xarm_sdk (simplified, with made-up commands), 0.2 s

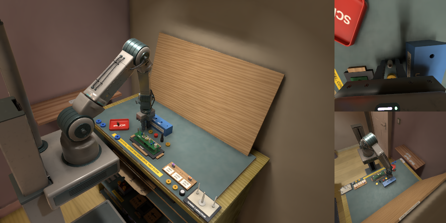R 505 115 842, 0 0 -100, 100 3 0, 26. Base. Camera -179 -739 1700, 59 58 -56, 73 -68 7
arm.set_servo_cartesian([505.3, 115.1, 842.2, 179.9, 0.0, 91.5])
arm.set_gripper_position(204)
base.move(0.0, 0.0, 0.0)

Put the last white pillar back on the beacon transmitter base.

arm.set_servo_cartesian([505.2, 115.2, 842.3, 179.9, 0.0, 91.5])
arm.set_gripper_position(72)
